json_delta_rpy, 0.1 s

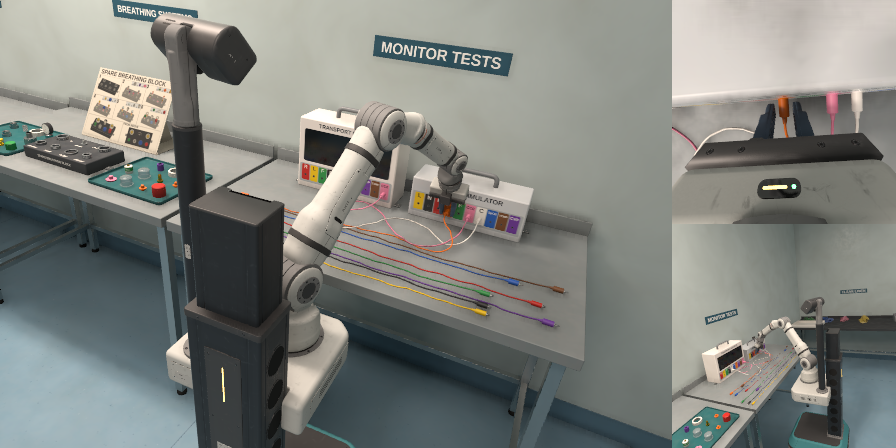R 695 -226 878, 41 -1 -91, -3 -100 0, 25. Base. Camera -748 -417 1557, 82 32 -47, 40 -91 7

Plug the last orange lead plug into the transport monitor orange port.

{"arm": {"position": {"x": -4.1, "y": 0.6, "z": 8.9}}}
